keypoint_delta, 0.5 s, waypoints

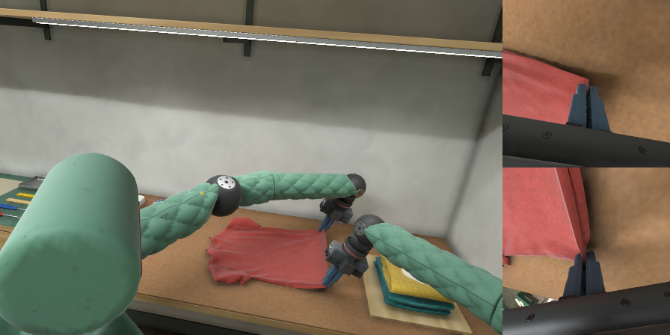R 273 643 811, -39 92 9, 91 40 -13, 3. L 316 639 1108, -36 93 11, 92 37 -13, 3. Base. Camera 680, 3 35 94, 100 -7 0

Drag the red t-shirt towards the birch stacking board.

R503500499475488505526511498 L503501500529510496474488503 B500500500
